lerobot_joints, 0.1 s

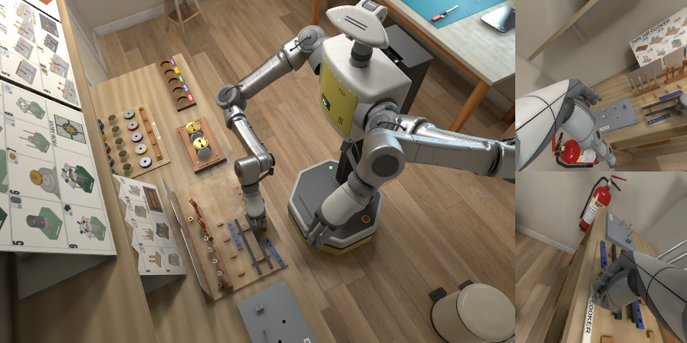R joints 65 19 -74 103 53 -57 22, 527 184 877, 0 0 -100, 25 97 0, 6, tips 17 38 134, 26 60 136, 7 62 136, -10 44 67. L joints 55 129 -26 135 106 -70 56, 425 441 1285, 0 -1 -100, -97 -26 0, 104, tips 9 10 133, 25 -112 135, 6 -113 136, -11 -113 131. Torso joints 726. Base. Camera 652 682 2061, -14 -50 -85, -91 40 -8
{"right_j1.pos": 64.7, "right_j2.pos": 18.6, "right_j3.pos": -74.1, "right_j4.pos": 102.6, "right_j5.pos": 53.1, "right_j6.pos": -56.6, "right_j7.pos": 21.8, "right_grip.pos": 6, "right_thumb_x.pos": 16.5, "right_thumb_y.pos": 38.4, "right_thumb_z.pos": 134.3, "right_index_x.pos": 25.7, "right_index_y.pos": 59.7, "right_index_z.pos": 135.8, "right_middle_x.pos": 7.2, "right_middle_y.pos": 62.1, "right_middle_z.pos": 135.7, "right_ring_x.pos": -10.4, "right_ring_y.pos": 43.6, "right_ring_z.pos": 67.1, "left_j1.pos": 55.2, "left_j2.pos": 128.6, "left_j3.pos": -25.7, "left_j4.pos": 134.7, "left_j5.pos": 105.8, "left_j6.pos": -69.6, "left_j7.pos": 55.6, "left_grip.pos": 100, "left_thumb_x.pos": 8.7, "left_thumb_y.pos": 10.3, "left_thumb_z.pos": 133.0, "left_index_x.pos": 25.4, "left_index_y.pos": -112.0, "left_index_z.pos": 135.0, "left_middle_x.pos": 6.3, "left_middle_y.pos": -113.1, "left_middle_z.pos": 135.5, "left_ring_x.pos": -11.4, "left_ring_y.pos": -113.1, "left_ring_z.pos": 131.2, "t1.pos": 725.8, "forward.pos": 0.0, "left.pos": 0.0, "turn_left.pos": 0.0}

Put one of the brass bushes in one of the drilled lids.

{"right_j1.pos": 64.7, "right_j2.pos": 18.6, "right_j3.pos": -74.1, "right_j4.pos": 102.6, "right_j5.pos": 53.1, "right_j6.pos": -56.6, "right_j7.pos": 21.8, "right_grip.pos": 0, "right_thumb_x.pos": 17.2, "right_thumb_y.pos": 50.0, "right_thumb_z.pos": 130.8, "right_index_x.pos": 24.3, "right_index_y.pos": 54.1, "right_index_z.pos": 133.8, "right_middle_x.pos": 6.9, "right_middle_y.pos": 56.4, "right_middle_z.pos": 133.2, "right_ring_x.pos": -10.4, "right_ring_y.pos": 43.5, "right_ring_z.pos": 64.1, "left_j1.pos": 55.2, "left_j2.pos": 128.6, "left_j3.pos": -25.7, "left_j4.pos": 134.7, "left_j5.pos": 105.8, "left_j6.pos": -69.6, "left_j7.pos": 55.6, "left_grip.pos": 100, "left_thumb_x.pos": 9.2, "left_thumb_y.pos": 9.6, "left_thumb_z.pos": 133.8, "left_index_x.pos": 25.3, "left_index_y.pos": -111.7, "left_index_z.pos": 134.8, "left_middle_x.pos": 6.9, "left_middle_y.pos": -112.4, "left_middle_z.pos": 134.7, "left_ring_x.pos": -11.4, "left_ring_y.pos": -113.3, "left_ring_z.pos": 131.1, "t1.pos": 725.8, "forward.pos": -0.1, "left.pos": 0.0, "turn_left.pos": 0.0}
